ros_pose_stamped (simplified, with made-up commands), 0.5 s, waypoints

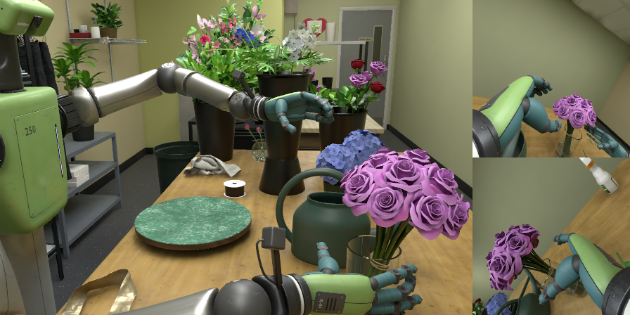R 753 -297 199, 48 88 4, 87 -47 -14, 96, tips 5 -19 119, 22 116 120, 4 118 123, -16 134 108, -35 118 92. L 706 22 359, 29 -90 -33, -90 -14 -42, 73, tips 11 -8 124, 22 -95 125, 4 -95 126, -12 -97 122, -28 -97 106. Camera 578 -861 512, -3 96 -26, 100 3 -2
right_pose: {position: {x: 0.7526, y: -0.2967, z: 0.1988}, orientation: {x: -0.619, y: -0.310, z: -0.593, w: 0.412}}
right_gripper: {position: 0.0960}
right_thumb: {thumb_x: 0.0047, thumb_y: -0.0185, thumb_z: 0.1193}
right_index: {index_x: 0.0225, index_y: 0.1161, index_z: 0.1196}
right_middle: {middle_x: 0.0037, middle_y: 0.1183, middle_z: 0.1234}
right_ring: {ring_x: -0.0158, ring_y: 0.1337, ring_z: 0.1078}
right_little: {little_x: -0.0346, little_y: 0.1177, little_z: 0.0920}
left_pose: {position: {x: 0.7064, y: 0.0218, z: 0.3587}, orientation: {x: 0.534, y: -0.617, z: 0.533, w: 0.225}}
left_gripper: {position: 0.0725}
left_thumb: {thumb_x: 0.0109, thumb_y: -0.0078, thumb_z: 0.1239}
left_index: {index_x: 0.0216, index_y: -0.0954, index_z: 0.1253}
left_middle: {middle_x: 0.0044, middle_y: -0.0953, middle_z: 0.1255}
left_ring: {ring_x: -0.0122, ring_y: -0.0968, ring_z: 0.1217}
left_little: {little_x: -0.0280, little_y: -0.0967, little_z: 0.1060}

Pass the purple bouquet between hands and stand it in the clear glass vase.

right_pose: {position: {x: 0.7290, y: -0.3401, z: 0.1955}, orientation: {x: -0.618, y: -0.311, z: -0.593, w: 0.412}}
right_thumb: {thumb_x: 0.0046, thumb_y: -0.0181, thumb_z: 0.1199}
right_index: {index_x: 0.0224, index_y: 0.1160, index_z: 0.1197}
right_middle: {middle_x: 0.0037, middle_y: 0.1181, middle_z: 0.1234}
right_ring: {ring_x: -0.0156, ring_y: 0.1334, ring_z: 0.1084}
right_little: {little_x: -0.0349, little_y: 0.1182, little_z: 0.0913}
left_pose: {position: {x: 0.7063, y: 0.0216, z: 0.3591}, orientation: {x: 0.534, y: -0.618, z: 0.531, w: 0.225}}
left_gripper: {position: 0.0723}
left_thumb: {thumb_x: 0.0110, thumb_y: -0.0079, thumb_z: 0.1240}
left_index: {index_x: 0.0219, index_y: -0.0949, index_z: 0.1254}
left_middle: {middle_x: 0.0044, middle_y: -0.0955, middle_z: 0.1255}
left_ring: {ring_x: -0.0121, ring_y: -0.0969, ring_z: 0.1215}
left_little: {little_x: -0.0276, little_y: -0.0959, little_z: 0.1065}
